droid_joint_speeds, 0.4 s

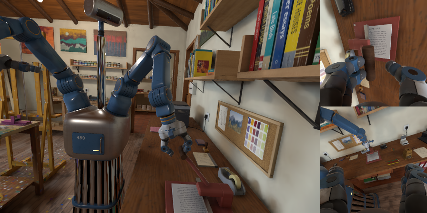R joints -1 28 -9 91 53 77 -7, 500 -72 1365, 0 92 -38, 94 -13 -32, 115, tips 0 -72 116, 15 70 117, -15 70 117. L joints 34 31 8 105 -68 45 113, 420 481 1111, 0 38 -92, 0 -92 -38, 38, tips 0 35 116, 15 -26 116, -15 -26 116. Torso joints 379. Camera 988 399 1374, -99 0 -17, -1 100 6

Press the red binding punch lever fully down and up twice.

[0.00, 0.00, 0.00, 0.00, 0.00, 0.00, 0.00, 0.00, 0.000, 0.000, 0.000, 0.000, 0.000, 0.000, 0.000, 0.000, 0.000, 0.03, -0.02, 0.00, -0.05, 0.06, 0.01, -0.10, 0.61, 0.000, 0.000, 0.000, 0.000, -0.014, 0.002, 0.000, -0.014, 0.005, 0.000]
